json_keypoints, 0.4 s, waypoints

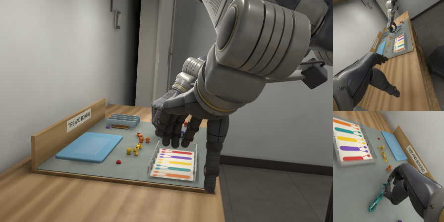R 452 -131 37, 2 3 -100, 76 65 3, 1, tips 18 34 106, 19 56 108, 6 44 71, -10 41 63, -21 40 56. L 349 393 145, 8 -18 -98, -40 89 -20, 96, tips 15 12 123, 21 -106 124, 4 -106 125, -13 -107 122, -28 -104 102. Base. Camera 352 852 313, 10 -97 -21, -99 -11 8
{"right": {"points": [449.7, -134.6, 156.7, 444.2, -138.0, 36.5, 460.0, -124.5, 37.2], "thumb": [17.6, 34.2, 106.1], "index": [18.5, 56.2, 108.0], "middle": [6.4, 43.8, 70.7], "ring": [-9.5, 40.8, 62.8], "little": [-21.3, 40.1, 56.4]}, "left": {"points": [339.5, 414.8, 263.0, 326.1, 444.6, 133.8, 372.6, 340.9, 157.1], "thumb": [15.1, 12.0, 123.1], "index": [21.1, -105.7, 124.2], "middle": [4.0, -106.2, 125.3], "ring": [-12.5, -106.9, 121.5], "little": [-28.1, -104.4, 102.2]}, "base": [0.0, 0.0, 0.000]}

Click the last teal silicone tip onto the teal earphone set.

{"right": {"points": [447.3, -132.6, 153.2, 442.1, -135.8, 33.0, 457.3, -122.7, 33.7], "thumb": [17.8, 35.9, 106.0], "index": [18.5, 54.5, 107.6], "middle": [6.3, 43.7, 71.2], "ring": [-9.6, 41.0, 62.7], "little": [-21.0, 40.0, 56.3]}, "left": {"points": [339.4, 414.5, 263.1, 326.0, 444.5, 133.9, 372.5, 340.8, 157.2]}}
